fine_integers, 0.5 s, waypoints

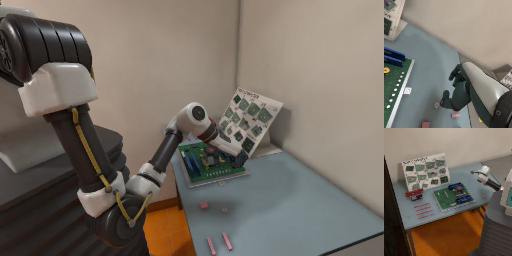R 346 -373 140, 2 -7 -100, 48 -88 7, 17, tips 17 25 106, 17 70 107, 6 43 75, -10 41 66, -21 39 60. Base. Camera -121 -555 510, 75 53 -41, 56 -83 -6
34575,-37293,14008,29751,7528,-28,1692,1699,2457,10625,1708,6968,10721,632,4331,7462,-954,4059,6590,-2129,3939,5988,0,0,0

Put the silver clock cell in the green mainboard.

28830,-38094,2729,30451,7703,27,1683,1703,2435,10634,1707,6981,10727,630,4381,7448,-958,4077,6609,-2100,3883,5966,-5,0,-1
